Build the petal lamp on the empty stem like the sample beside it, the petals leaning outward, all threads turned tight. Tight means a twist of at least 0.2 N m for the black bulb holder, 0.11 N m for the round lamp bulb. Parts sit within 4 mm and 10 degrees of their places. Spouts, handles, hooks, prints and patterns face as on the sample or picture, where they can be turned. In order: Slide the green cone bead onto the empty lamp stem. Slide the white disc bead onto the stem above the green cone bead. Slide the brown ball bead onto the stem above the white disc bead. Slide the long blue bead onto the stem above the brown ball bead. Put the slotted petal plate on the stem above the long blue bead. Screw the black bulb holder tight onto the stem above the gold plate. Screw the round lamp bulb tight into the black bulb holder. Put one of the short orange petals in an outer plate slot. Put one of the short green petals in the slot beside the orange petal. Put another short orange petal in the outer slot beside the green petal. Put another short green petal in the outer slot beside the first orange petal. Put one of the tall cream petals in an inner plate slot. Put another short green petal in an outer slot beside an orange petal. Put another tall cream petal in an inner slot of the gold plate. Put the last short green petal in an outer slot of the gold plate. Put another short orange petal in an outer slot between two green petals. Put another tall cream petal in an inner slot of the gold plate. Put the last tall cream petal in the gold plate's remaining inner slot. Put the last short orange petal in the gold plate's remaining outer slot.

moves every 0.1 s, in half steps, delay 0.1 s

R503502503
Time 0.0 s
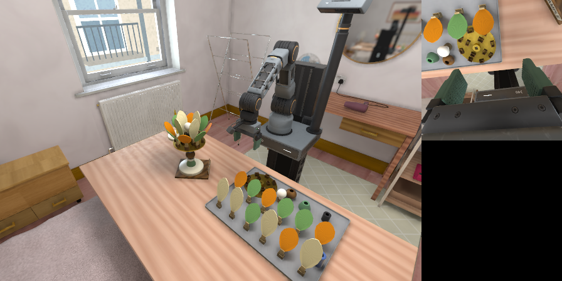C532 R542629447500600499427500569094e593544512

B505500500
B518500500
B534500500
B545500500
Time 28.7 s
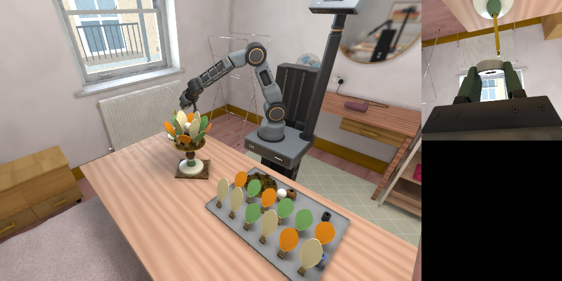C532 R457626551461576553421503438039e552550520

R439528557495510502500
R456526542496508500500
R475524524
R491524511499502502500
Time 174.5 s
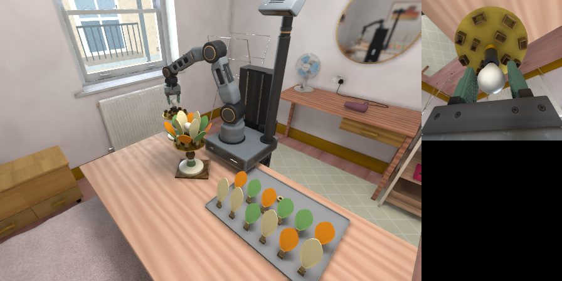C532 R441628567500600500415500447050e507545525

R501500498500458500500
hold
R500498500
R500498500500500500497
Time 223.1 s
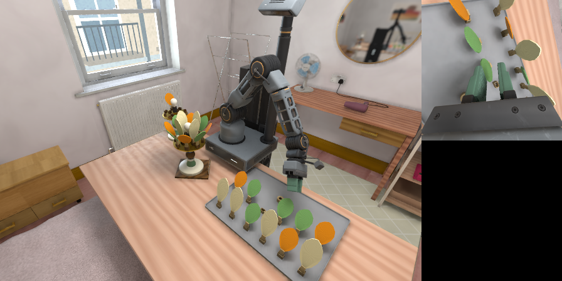C532 R584653396485570430426445461022e558553474

R503502499499498502500
R523514489502486507500
R543528478501474513500
R545536472501472515500
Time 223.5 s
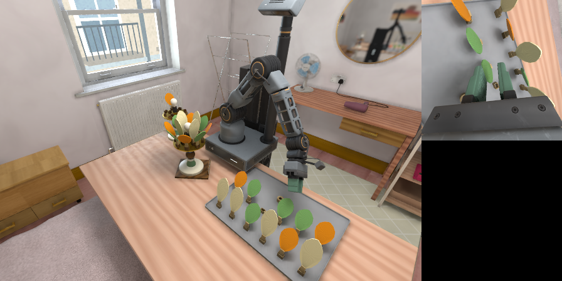C532 R587655394488570429431443455022e561556471

R538536472502474511500
R522530474502484507500
R507522477
R499512487
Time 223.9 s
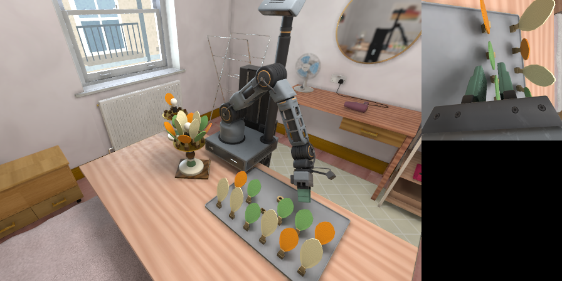C532 R594662388493570429444438445022e565562466

hold
hold
hold
R499506491498500499500
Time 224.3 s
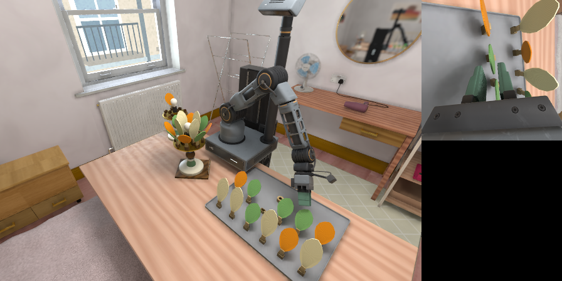C532 R594663387493570428444438445022e565562465

R499516480
R498526471
R497530467499500497500
R496530466
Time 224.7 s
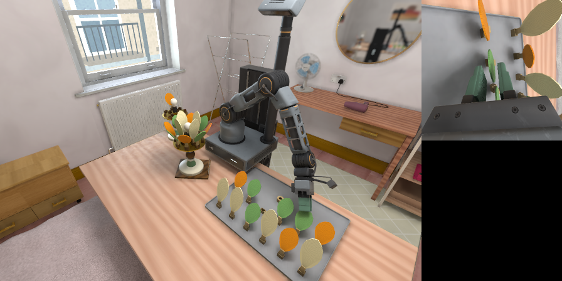C532 R593668381494569428443438446022e566567460

R496528471500500500494
R498522478
R497516484
R498506493500500500494
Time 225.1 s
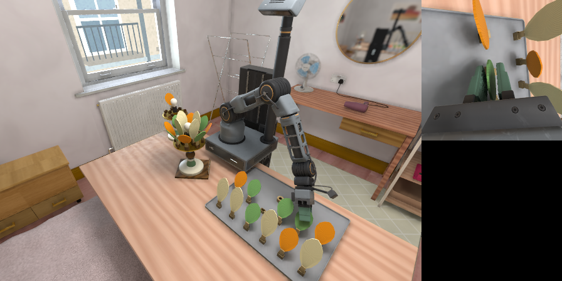C532 R593673376493569428443438446016e567572456

R500502500500500500494
R500500500500500500496
R500500500500500500497
R500500500500500500497
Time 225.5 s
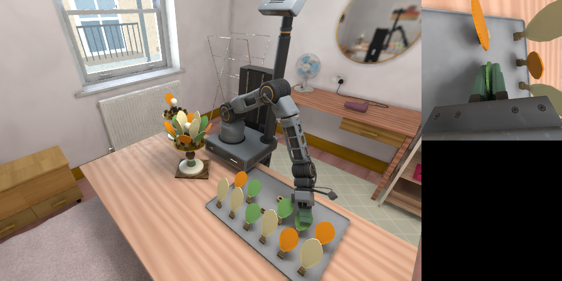C532 R593674376493569428443438446004e567572456

hold
hold
R500492500
R500482500500500500497
R501468503
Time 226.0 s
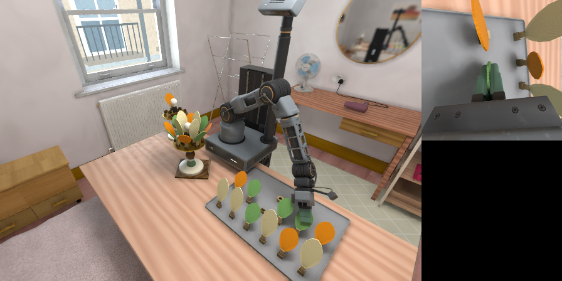C532 R593672376493569428443438446002e567571456

R501458503
R494450504500504500504
R487444506500512500500
R474434512499524502500
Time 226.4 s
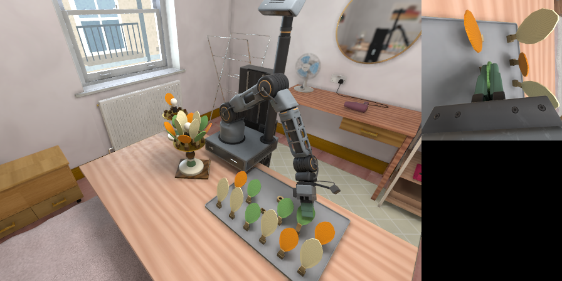C532 R592663377492569428442438447002e564565461

R464424516499534504500
R457418518499538504500
R457418518499538504500
R457418518498540506500
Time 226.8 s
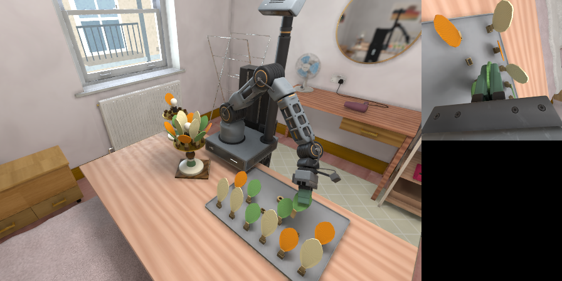C532 R584646380474568432432437463002e560557469

R456418520500540506500
R453426527500540504500
R451432535499540504500
R448438542499538504500
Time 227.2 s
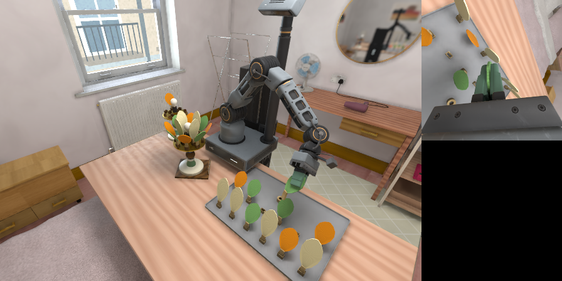C532 R575629386453567442426435485002e556551475

R446446548499538504500
R442452553499540504500
R440456559496540505500
R438460562496540505500
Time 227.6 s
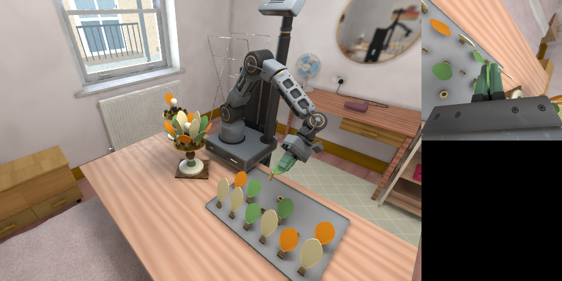C532 R563618397437565457426433506002e551547482

R439462567499540504500
R437464570499540504500
R437468572499540504500
R436470574499540504500
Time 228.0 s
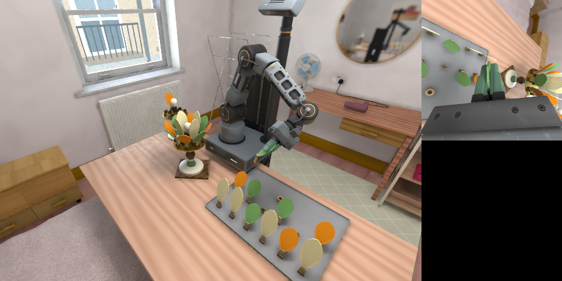C532 R550610412426563476432432528002e544543489

R435472576499540504500
R434474578497540503500
R434476580497540503500
R434478580499540504500
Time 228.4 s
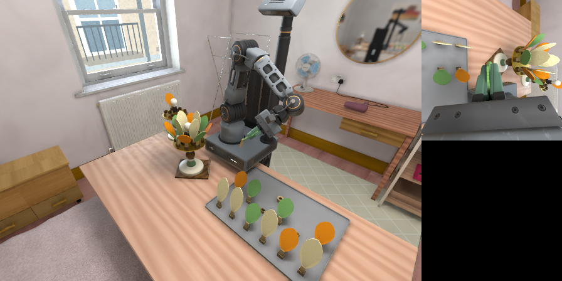C532 R536604428422562498444432547002e537540500

R433478582498538506500
R434480584498540506500
R434480584499540504500
R434482584497540503500
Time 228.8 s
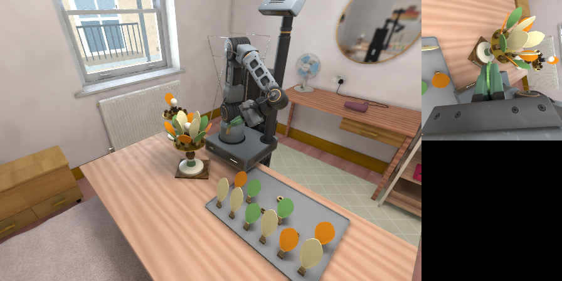C532 R522600446423560520462431562002e531539512

R435482587497540503500
R435484589499540504500
R435484589499538504500
R435484589498538506500
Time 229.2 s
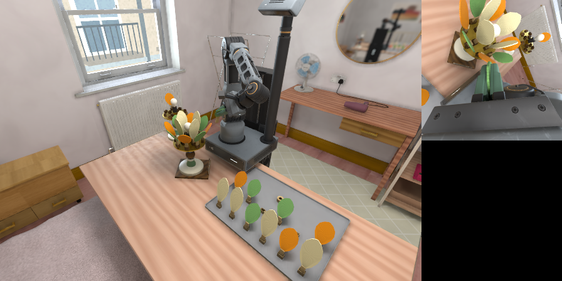C532 R507597465431560540482432571002e530541527

R435486589498540506500
R434486586499540504500
R435486587499538504500
R435486589498538506500
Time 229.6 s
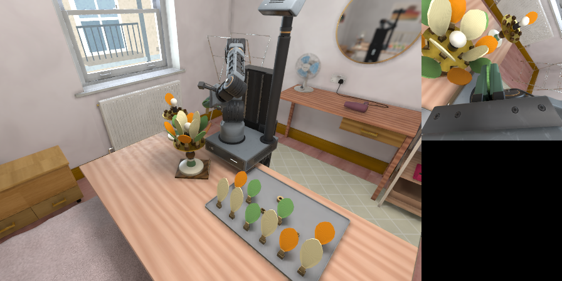C532 R493594484444560557505433574002e539545537

R435486589498538506500
R436486585499538504500
R436486585499538504500
R436488585499538504500
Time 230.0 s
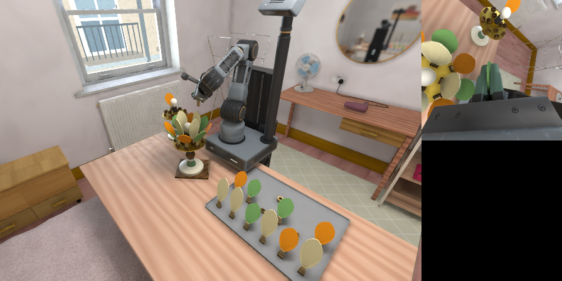C532 R479591503462560570527435571002e552545531

R437490583499538504500
R439490582499538504500
R439492584499538504500
R438492581499538504500
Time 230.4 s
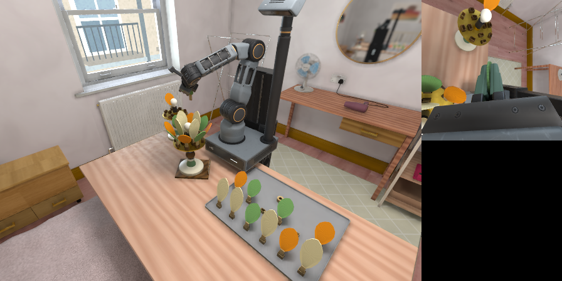C532 R466589521482562577547437562002e549541516

R438494579500538504500
R438496579500538504500
R440498580499538504500
R442500576499538504500
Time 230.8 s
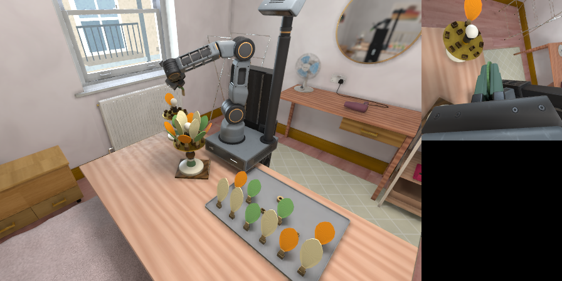C532 R453588538503563578564439546002e531539509

R442502574499538504500
R443506573499538504500
R444510571499538504500
R447512568497538503500
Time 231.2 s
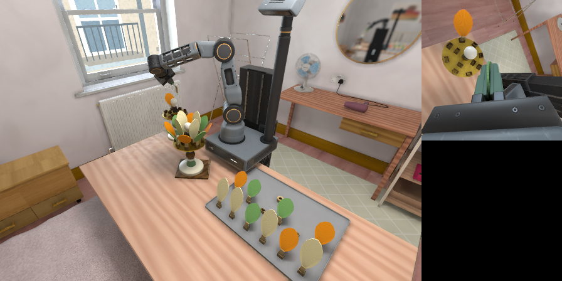C532 R441589554524565572576442527002e510542512

R449516567497538503500
R452524561497536503500
R454532553497536503500
R462542544497536503500
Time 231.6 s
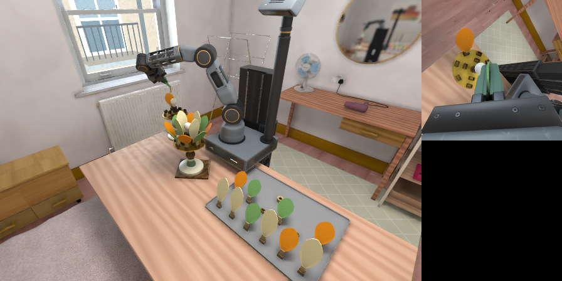C532 R430593568541568560582444507002e489552520

R470552534495534502500
R478566526494534504500
R480578520494534504500
R481580516492534504500
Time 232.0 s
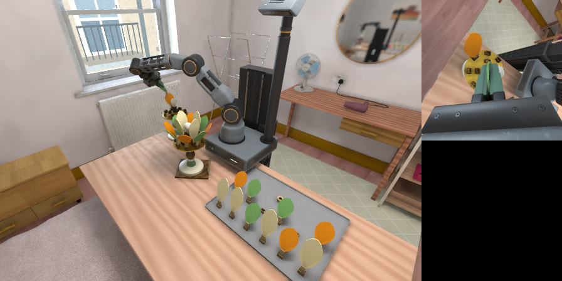C532 R424606575554572544583446486002e476566528

R484576513492530504500
R490560509496520505500
R494542504499510504500
R497520501
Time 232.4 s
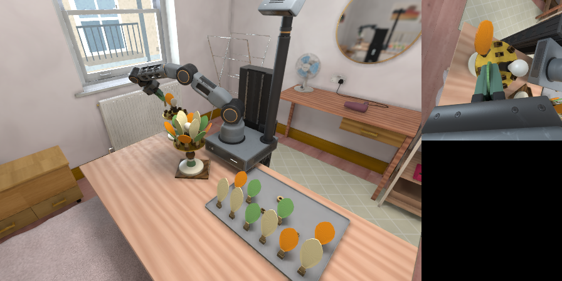C532 R421621577559575530580447473002e470575533

R500506500
hold
hold
R500508500
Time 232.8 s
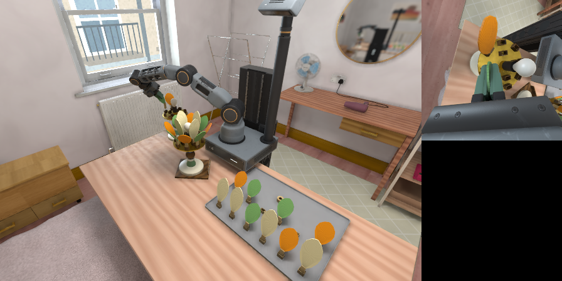C532 R421623577559575530581447473002e470575533

R502518501
R502520501
R500518500
R500518500
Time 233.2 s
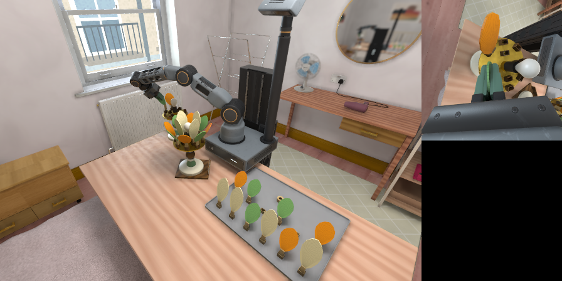C532 R421626577559575530581447473002e470576533

R500518500
R500518500
R500516500
hold
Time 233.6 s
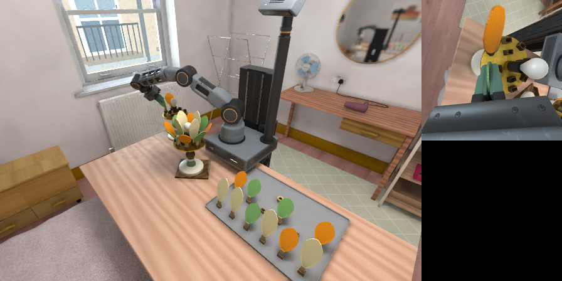C532 R421630577559575530581447473002e469577533

R502502501
hold
hold
R500500500500500500520
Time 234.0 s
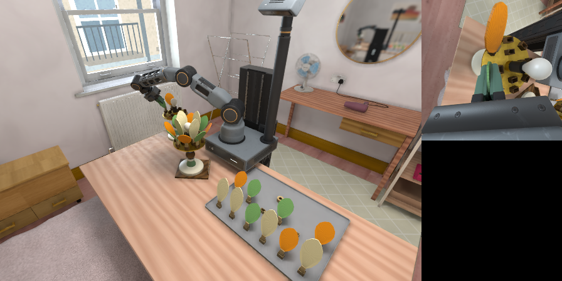C532 R421630577559575530581448473002e469577533

hold
hold
hold
hold
R500500500
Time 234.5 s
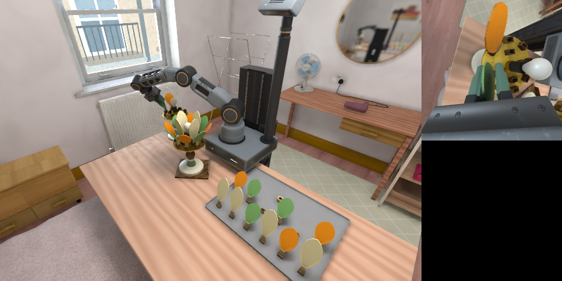C532 R421630577559575530581448473022e469577533

R497502501
R495504502
R488500491
R480492473
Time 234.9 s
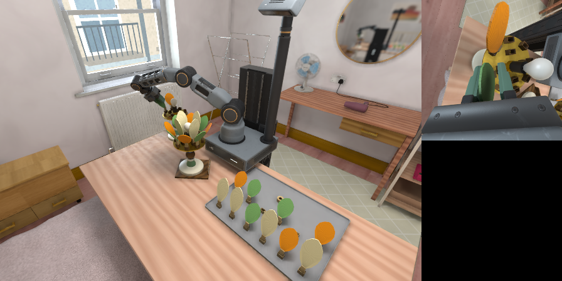C532 R420631578559575530581448473022e468578533

R473484453
R465476440
R468472432501494498500
R480474433499486497500
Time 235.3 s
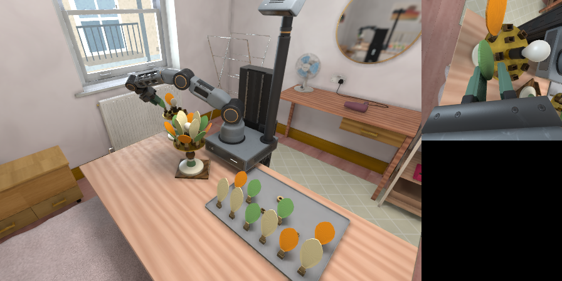C532 R414627567559575530581448473022e465580527

R496472430500478496500
R505470425502470494500
R509468420502464494500
R509468418500462494500
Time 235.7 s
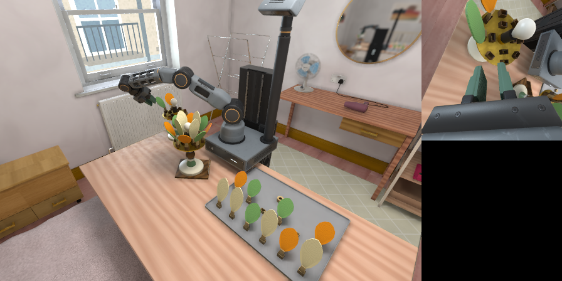C532 R413621551555573542582445489022e470570517

R509468418500462494500
R507468417500462494500
R509468418500464494500
R511468419502464494500
